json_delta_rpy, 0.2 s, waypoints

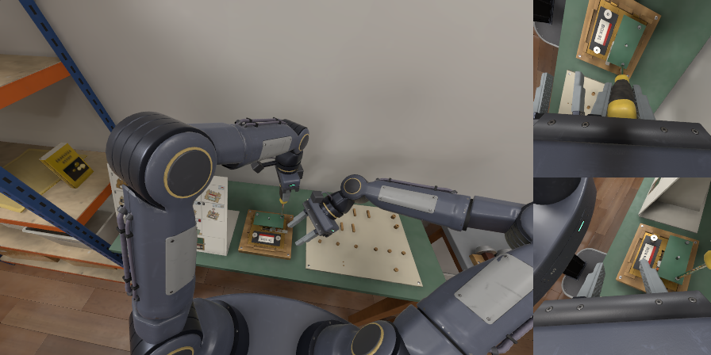R 346 -39 1016, -31 64 -70, 90 44 0, 52. L 449 10 1076, -1 0 -100, 95 31 -1, 29. Base. Camera 51 10 1589, 66 10 -74, 14 -99 0

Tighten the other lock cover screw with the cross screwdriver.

{"right": {"position": {"x": -0.1, "y": 0.3, "z": 0.0}}, "left": {"position": {"x": -0.1, "y": -0.3, "z": -4.7}, "rotation": {"roll": 0.1, "pitch": 0.1, "yaw": -1.9}, "grip": 0.00}, "base": {"forward": 0.5, "left": 0.4, "turn_left": 0.1}}
